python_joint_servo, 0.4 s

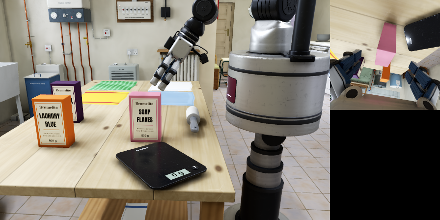R joints -36 30 139 48 -25 -15, 423 181 197, 55 0 -83, -1 100 0, 119. Torso joints 215. Camera 353 1040 367, 5 -96 -29, -100 -6 0
arm.servo_j([-0.621, 0.532, 2.419, 0.845, -0.440, -0.264])
arm.gripper.move(0.119)
torso.move(0.215)

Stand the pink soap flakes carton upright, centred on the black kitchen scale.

arm.servo_j([-0.574, 0.725, 2.321, 0.672, -0.505, -0.112])
arm.gripper.move(0.080)
